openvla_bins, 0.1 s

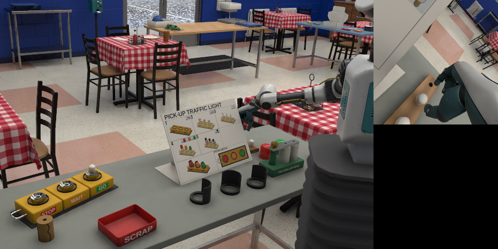R 280 11 2051, -5 93 37, -76 -27 59, 28, tips 15 17 125, 15 76 125, 6 43 74, -10 41 66, -22 39 60. Base. Camera 854, 4 -93 -37

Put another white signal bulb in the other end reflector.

128 128 128 128 128 128 74 128 128 128 128 128 128 128 128 128 128 128 128 128 128 128 128 128 128
